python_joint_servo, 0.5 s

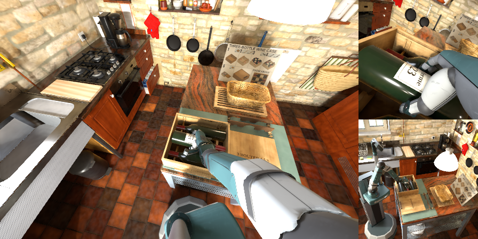R joints -81 20 133 -21 27, 107 503 1015, -23 27 -93, 50 86 12, 67, tips 15 6 124, 21 88 125, 4 88 126. Torso joints 701. Base. Head 75 55. Camera -41 244 1641, 15 55 -82, 97 -26 0
arm.servo_j([-1.420, 0.351, 2.321, -0.367, 0.470])
arm.gripper.move(0.067)
arm.move_thumb(0.015, 0.006, 0.124)
arm.move_index(0.021, 0.088, 0.125)
arm.move_middle(0.004, 0.088, 0.126)
torso.move(0.701)
base.move(0.000, 0.000, 0.000)
head.move(1.307, 0.961)

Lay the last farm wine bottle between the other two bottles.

arm.servo_j([-1.418, 0.389, 2.323, -0.408, 0.469])
arm.gripper.move(0.052)
arm.move_thumb(0.020, 0.042, 0.118)
arm.move_index(0.020, 0.067, 0.123)
arm.move_middle(0.004, 0.076, 0.123)
head.move(1.304, 0.960)
